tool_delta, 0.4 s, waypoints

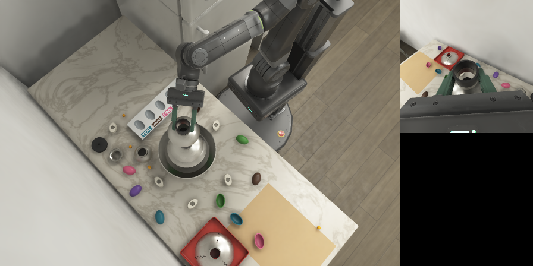R -54 878 292, -11 55 -83, -99 0 13, 47. Camera 1266, 0 96 30, 100 0 0

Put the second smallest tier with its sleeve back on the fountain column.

R432500546500500500492
